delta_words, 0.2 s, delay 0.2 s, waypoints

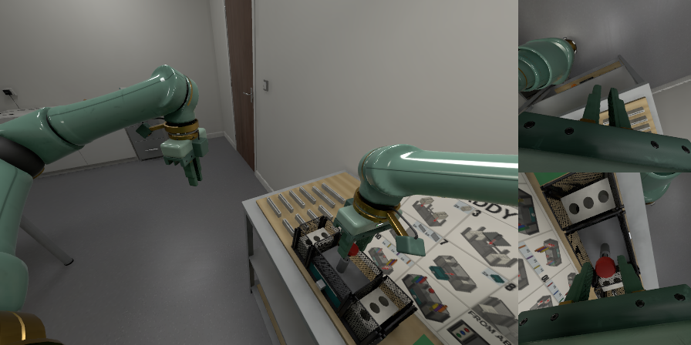R 210 359 228, 0 100 -1, -95 0 -31, 39. L -167 267 367, 0 100 0, 22 0 98, 13. Base. Camera 521, 0 56 83, 100 0 0

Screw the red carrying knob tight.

R left 1 down 1 ccw 28 L right 0 tipaway 0 B500500500
